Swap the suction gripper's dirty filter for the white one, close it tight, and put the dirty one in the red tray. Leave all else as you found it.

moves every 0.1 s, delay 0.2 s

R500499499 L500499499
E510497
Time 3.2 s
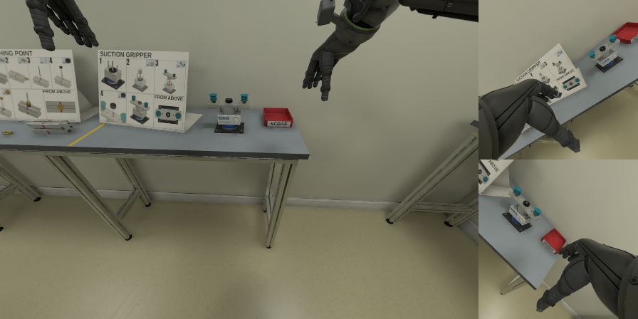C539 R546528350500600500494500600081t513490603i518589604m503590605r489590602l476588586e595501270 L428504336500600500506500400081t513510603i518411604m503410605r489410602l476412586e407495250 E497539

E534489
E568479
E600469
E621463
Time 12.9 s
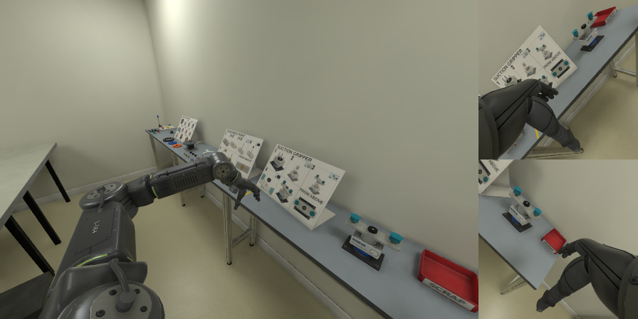C524 R620594278500600500568500573081t513490603i520589604m505590605r492533559l482531556e608522190 L509600371500600500413500450081t513510603i518411604m503410605r489410602l476412586e421567328 E543524

Rr500500499l500501497
Lr500504501
Li501500500m501500500r500524499l501513505
Li502500500r501551481l504539502
Lm502500500r502550460l506553481
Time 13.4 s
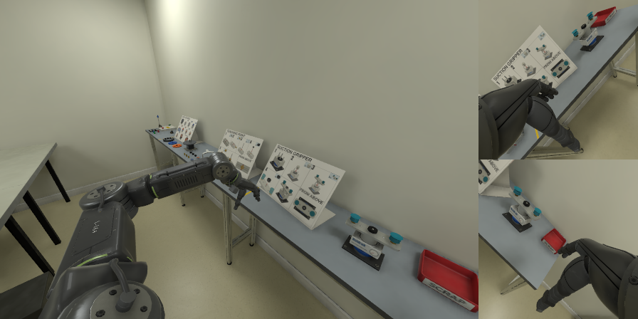C524 R620594278500600500568500573081t513489603i520589604m505590605r492533556l482533550e608522190 L509600370500600500413500450081t513510603i518411604m503410605r489412603l476412586e421567328 E543524

Lr503529456l504540462
Ll503516464
Ll501502482
Ll500499494
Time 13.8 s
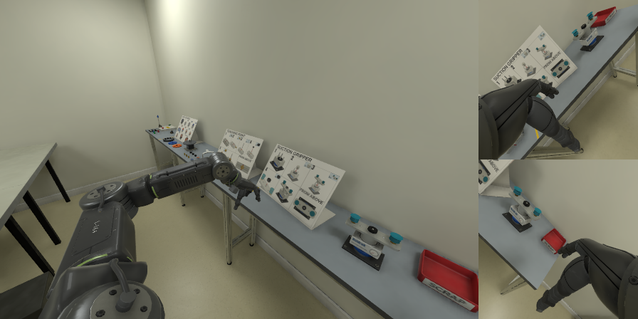C524 R620594278500600500568500573081t513489603i520589604m505590605r492533556l482533550e608522190 L509600370500600500413500450081t513510603i520411604m505410605r492467562l482468562e421567328 E543524

Lr500500499 B502500499
Ll500500499 B509499497
Ll501500499 B520499493
B531498489
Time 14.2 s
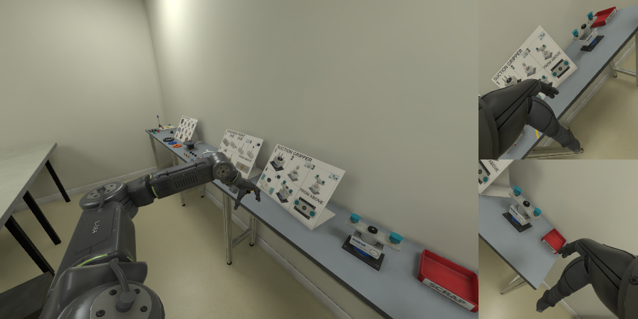C524 R620594278500600500568500573081t513489603i520589604m505590605r492533556l482533550e609522191 L509600371500600500413500450081t513511603i520411604m505410605r492466556l482467551e422568329 E543524

B541497485
B548496483
B552496482
B552496481
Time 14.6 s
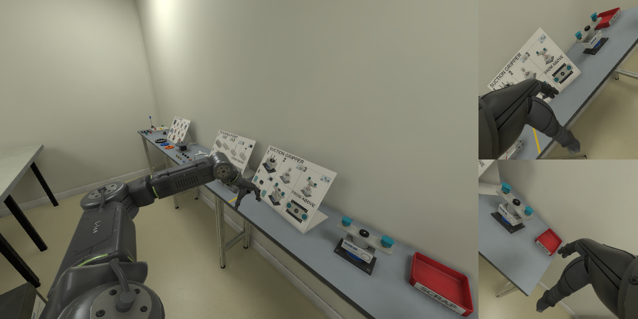C524 R621594278500600500568500573081t513489603i520589604m505590605r492533556l482533550e611522192 L509600371500600500413500450081t513511603i520411604m505410605r492466556l482467550e425568331 E543524

B550497482
B544497484
B536497487
B526498490
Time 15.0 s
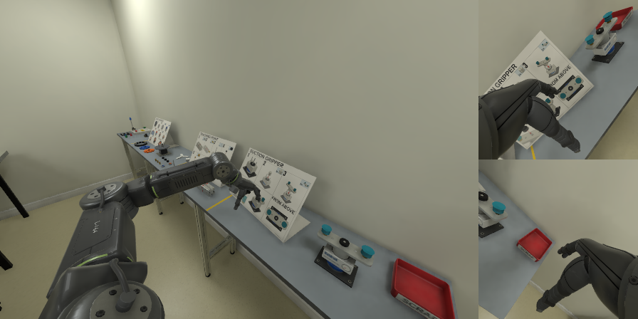C524 R620594278500600500568500573081t513489603i520589604m505590605r492533556l482533550e609522190 L508600370500600500413500450081t513511603i520411604m505410605r492466556l482467550e422567329 E543524

B515499495
B505501498
B500504500
B499509500
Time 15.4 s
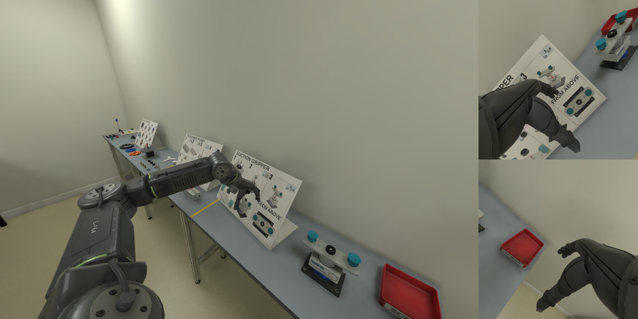C524 R620594277500600500568501573081t513489603i520589604m505590605r492533556l482533550e607521189 L508600370500600500413500450081t513511603i520411604m505410605r492466556l482467550e419567327 E543524

B499513501
B500518500
B500523500
B500527500
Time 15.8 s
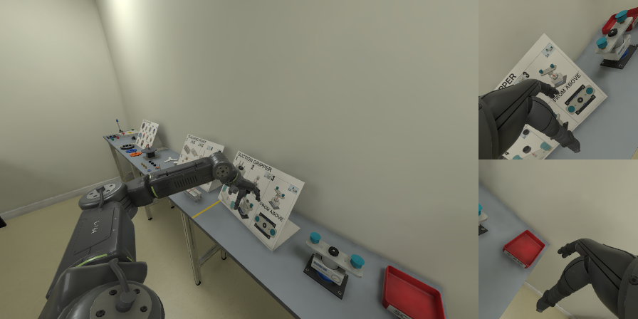C524 R620594278500600500568500573081t513489603i520589604m505590605r492533556l482533550e607522192 L509600371500600500413500450081t513511603i520411604m505410605r492466556l482467550e420568330 E543524

B500531501
B500535500
B500540500
B500543500
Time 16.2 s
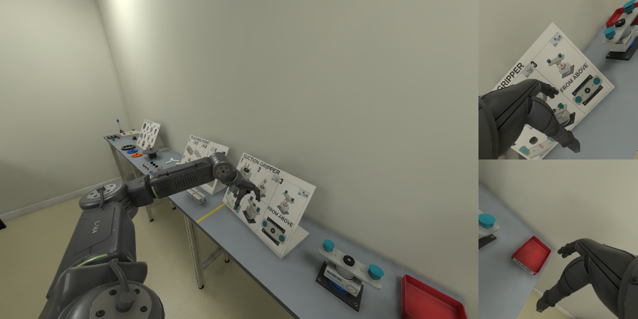C524 R620594278500600500568500573081t513489603i520589604m505590605r492533556l482533550e606522192 L508600371500600500413500450081t513511603i520411604m505410605r492466556l482467550e419567330 E543524

B500547501
B500550501
B500554500
B500557500
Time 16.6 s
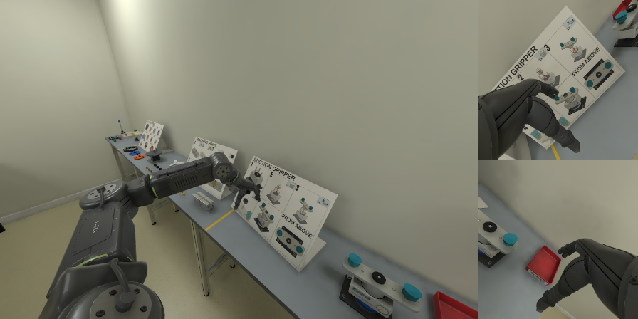C524 R620594278500600500568500573081t513489603i520589604m505590605r492533556l482533550e606522192 L508600371500600500413500450081t513511603i520411604m505410605r492466556l482467550e419567330 E543524

B500559500
B500561501
B500564501
B500566500
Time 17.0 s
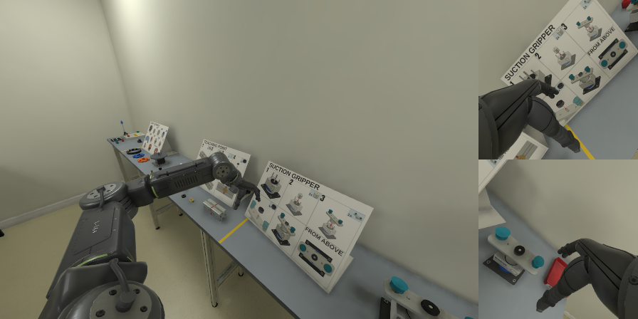C524 R620594278500600500568500573081t513489603i520589604m505590605r492533556l482533550e606522193 L509600371500600500413500450081t513511603i520411604m505410605r492466556l482467550e418567330 E543524

B500568500
B500569501
B500570501
B500571500
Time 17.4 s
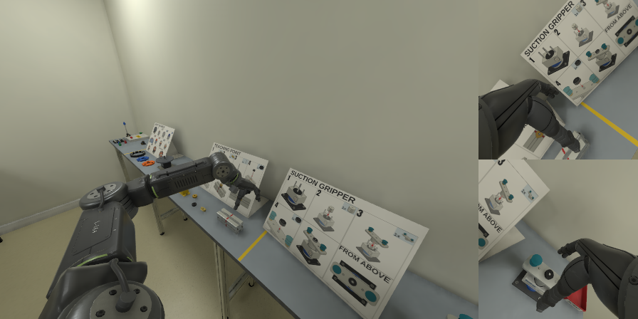C524 R620594278500600500568500573081t513489603i520589604m505590605r492533556l482533550e605522193 L509600371500600500413500450081t513511603i520411604m505410605r492466556l482467550e418567331 E543524

B500571500
B500571500
B500571501
B500571501
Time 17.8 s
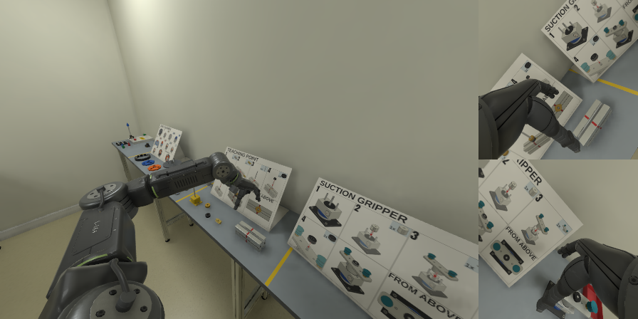C524 R620594278500600500568500573081t513489603i520589604m505590605r492533556l482533550e605522193 L509600370500600500413500450081t513511603i520411604m505410605r492466556l482467550e418567331 E543524

B501570501
B501569500
B500568500
B500566500
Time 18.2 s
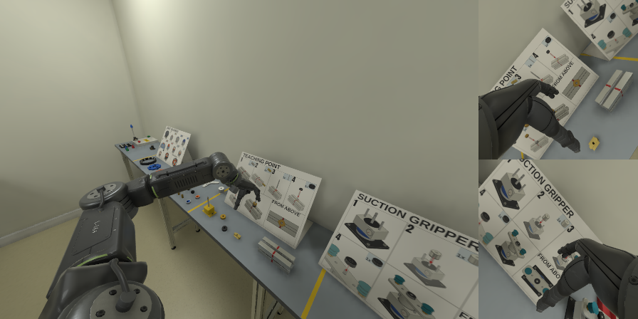C524 R620594278500600500568500573081t513489603i520589604m505590605r492533556l482533550e606522193 L509600371500600500413500450081t513511603i520411604m505410605r492466556l482467550e419567331 E543524

B500564501
B500562501
B500560500
B500557500
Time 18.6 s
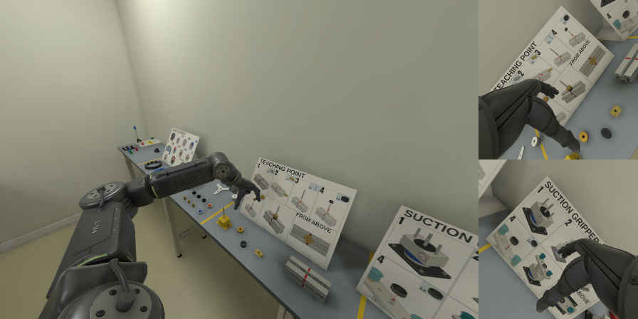C524 R620594278500600500568500573081t513489603i520589604m505590605r492533556l482533550e606522192 L509600370500600500413500450081t513511603i520411604m505410605r492466556l482467550e419567330 E543524

B500554500
B500550501
B500547500
B500543500
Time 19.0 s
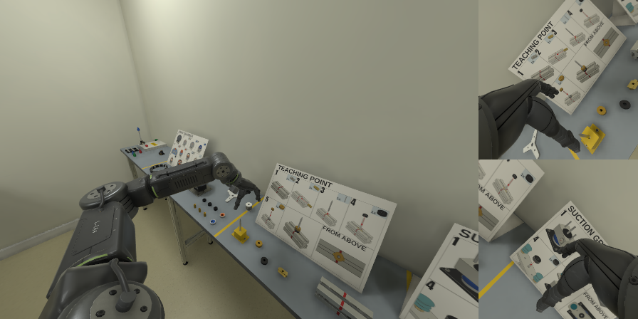C524 R620594278500600500568500573081t513489603i520589604m505590605r492533556l482533550e607522192 L509600370500600500413500450081t513511603i520411604m505410605r492466556l482467550e419567330 E543524

B500540500
B500536501
B500531500
B500527500
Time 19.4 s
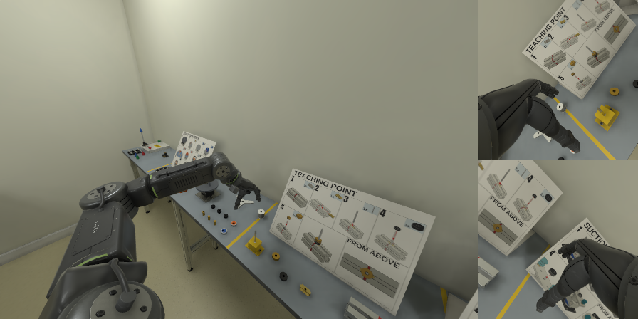C524 R620594278500600500568500573081t513489603i520589604m505590605r492533556l482533550e607522191 L509600370500600500413500450081t513511603i520411604m505410605r492466556l482467550e420567329 E543524

B500523500
B500518500
B500513500
B500509500
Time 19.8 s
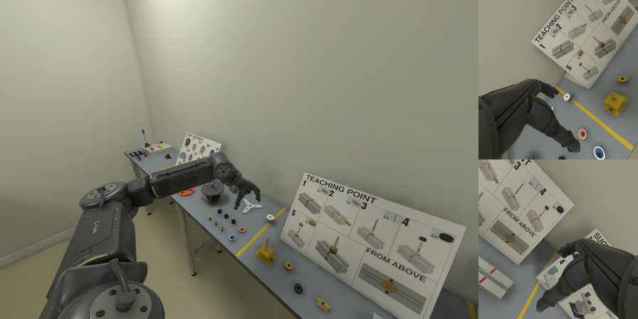C524 R621594278500600500568500573081t513489603i520589604m505590605r492533556l482533550e608522190 L509600370500600500413500450081t513511603i520411604m505410605r492466556l482467550e421567328 E543524

hold
hold
hold
L506504502t500496501i500507501m500504500
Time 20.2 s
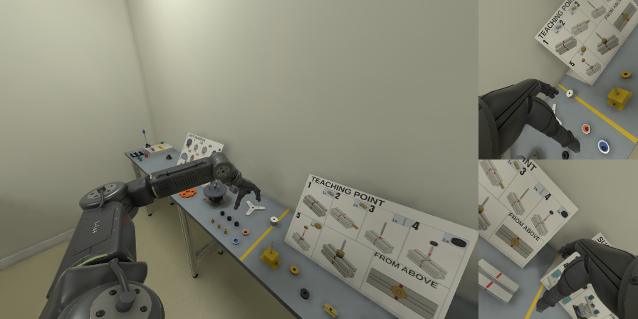C524 R621594278500600500568500573081t513489603i520589604m505590605r492533556l482533550e609522190 L509600370500600500413500450081t513511603i520411604m505410605r492466556l482467550e422567328 E543524

L512511507t500491501i500512501m500509500
L523520513t500489501i500514501m500512500
L532526518t500487500i500512500m500512500
L539531521t500488500i500509500m500512500
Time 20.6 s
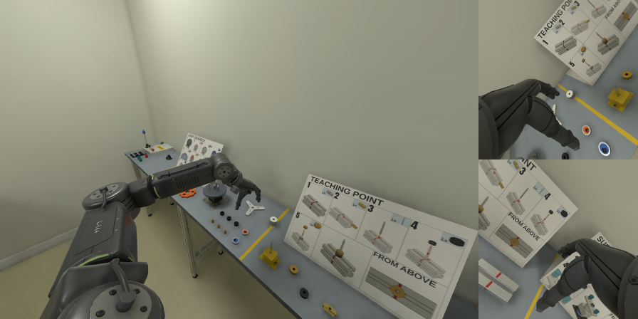C524 R620594278500600500568500573081t513489603i520589604m505590605r492533556l482533550e608522190 L511602372500600500413500450073t513504604i520421605m505417605r492466556l482467550e425571330 E543524

L542534523t500495500i500504500m500505500
L544536523t500495500i500503500m500505500
L544537524t500492500i500503500
L542535523502500500500t502472495i499513498m500512497r500500498l500500498
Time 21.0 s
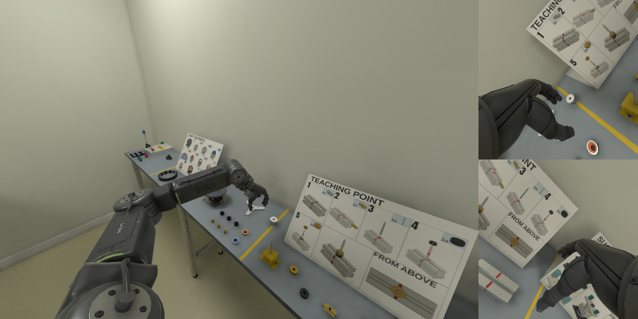C524 R620594278500600500568500573081t513489603i520589604m505590605r492533556l482533550e608522190 L523612379500600499413499450051t513493605i520430606m505428605r492466556l482467550e439580335 E543524

L539532521t500496500i500502500m500503500r500500499l500500499
L531526516t499506500i501497500m500499500r500500501l500500501
L523518512r500500501l500500501
L513510506
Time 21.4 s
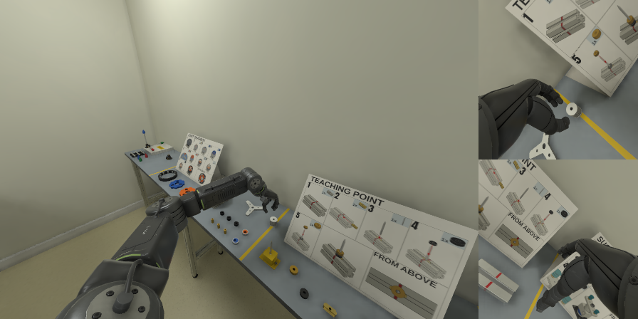C524 R620594278500600500568500573081t513489603i520589604m505590605r492533556l482533550e608522190 L537624387500600499413499450029t513478603i519437605m505436604r492466554l482467549e454587337 E543524

Lt500503500i500499500
L502501500
hold
hold
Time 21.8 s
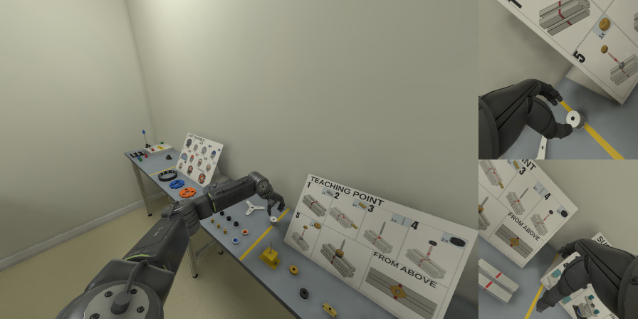C524 R620594278500600500568500573081t513489603i520589604m505590605r492533556l482533550e608522190 L541628389500600500413500450044t512489604i520432605m505432605r492466556l482467550e458588338 E543524

L499499499500501500500
L499499499
hold
hold
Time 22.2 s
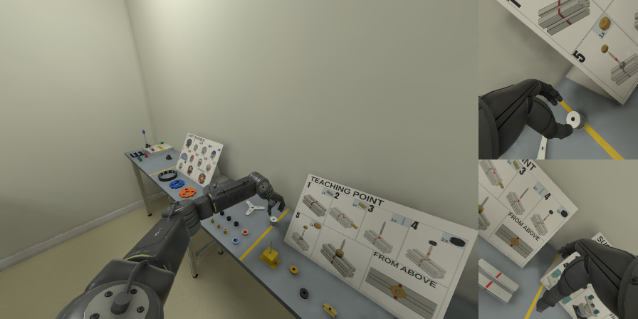C524 R620594278500600500568500573081t513489603i520589604m505590605r492533556l482533550e608522190 L541628390500600500413500451045t512489604i520432605m505432605r492466556l482467550e458588338 E543524

L500499499
L500504499
L500513500
L499523500500499500500
L499530500
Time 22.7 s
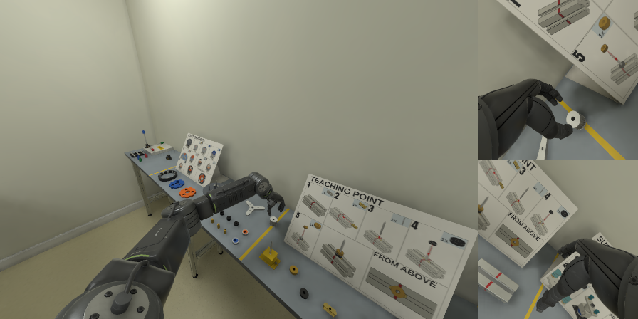C524 R620594278500600500568500573081t513489603i520589604m505590605r492533556l482533550e608522190 L541629390500600500413500451045t512489604i520432605m505432605r492466556l482467550e459589337 E543524

L498530500
L499526500
L499517500
L500509499
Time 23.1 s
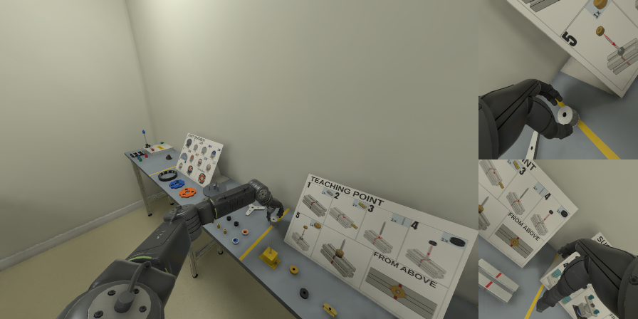C524 R620594278500600500568500573081t513489603i520589604m505590605r492533556l482533550e608522190 L541639390500600500413500450045t512489604i520432605m505432605r492466556l482467550e460592336 E543524

hold
hold
hold
hold
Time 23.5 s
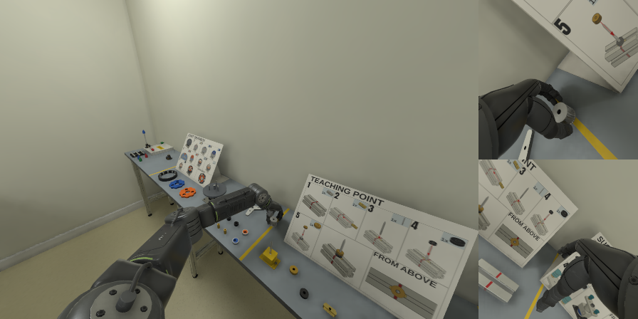C524 R620594278500600500568500573081t513489603i520589604m505590605r492533556l482533550e608522190 L541642390500600500413500450045t512489604i520432605m505432605r492466556l482467550e460593336 E543524

Lt500494500i500506500m500505500
Lt500488500i500511500m500511500
Lt500488500i500512500m500511500
Lt500498500i500502500m500503500
Lt501495499i499501499r500500499l500500499
Lt501489497i499503498m500502498r500500497l500500498
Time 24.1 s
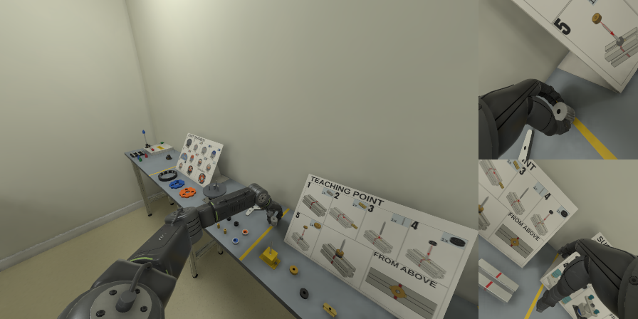C524 R620594278500600500568500573081t513489603i520589604m505590605r492533556l482533550e608522190 L541641390500600500413500450029t512482605i520441606m505440605r492466556l482467550e460593336 E543524

Lt502485496i499506498m500505498l501500498
L499499499t501488497m500506498l501500498
L499494499t501488497i499508499m499508498r500500498l501499498
L499484499r500500498e499492504
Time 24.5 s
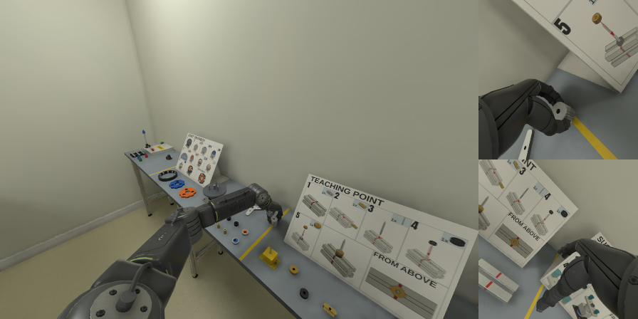C524 R620594278500600500568500573081t513489603i520589604m505590605r492533556l482533550e608522190 L541642390500600500413500450028t513480604i520440605m506439605r492466553l482467548e460593336 E543524

L498470499r500500498l500500498e496486505
L496455497500501500500t501487497r500500498l500500498
L489445493500503500500
L480441488500505500500m500506498r500500498l500500498
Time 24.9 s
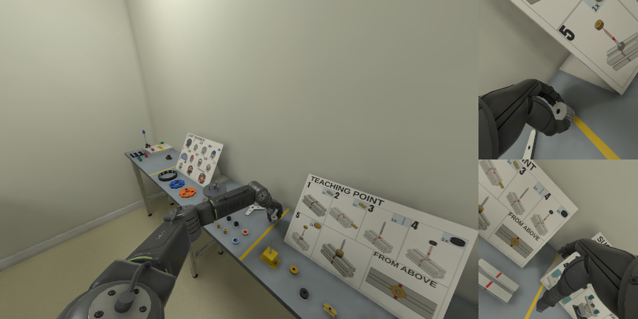C524 R620594278500600500568500573081t513489603i520589604m505590605r492533556l482533550e608521190 L541636390500600500413500450027t513480604i520441605m505440605r492466551l482467546e458590337 E543524

L472442482500506500500
L468445477499506500500
L468454467499506500500r500499499l500499499
L471468454499506500500
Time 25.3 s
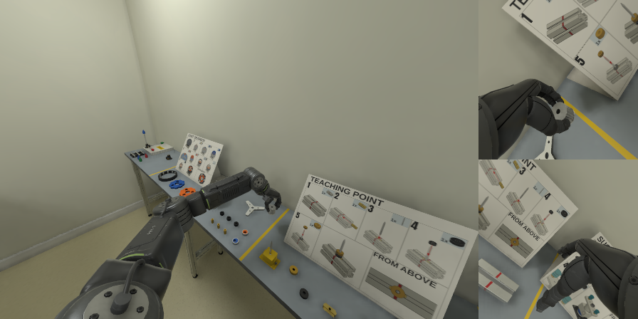C524 R620594278500600500568500573081t513489603i520589604m505590605r492533556l482533550e608522190 L535618386500600501411501454027t512480604i520441605m505440605r492467549l482467544e448583338 E543524

L475482442499507500500
L478491435499507501500
L480495434499507501500t500487497r499499499l500499499
L482497436499507500500
